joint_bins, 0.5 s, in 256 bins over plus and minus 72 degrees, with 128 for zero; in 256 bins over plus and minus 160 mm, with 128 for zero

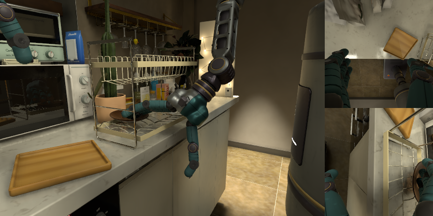R joints 32 64 12 129 -22 -38 -24, 581 -72 -21, 51 46 -73, 82 1 58, 202, tips 0 -150 209, 37 148 215, 0 148 215, -37 148 215. L joints 6 31 -8 95 -20 51 89, 683 387 287, 0 0 -100, 0 -100 0, 202, tips 0 120 232, 37 -117 234, 0 -117 234, -37 -117 234. Torso joints 235. Camera 186 486 256, 53 -82 -21, -84 -54 -2

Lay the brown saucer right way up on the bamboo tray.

129 129 126 132 127 123 126 255 128 128 128 128 128 128 128 128 128 128 128 128 128 128 128 128 128 128 128 255 128 128 128 128 128 128 128 128 128 128 128 128 128
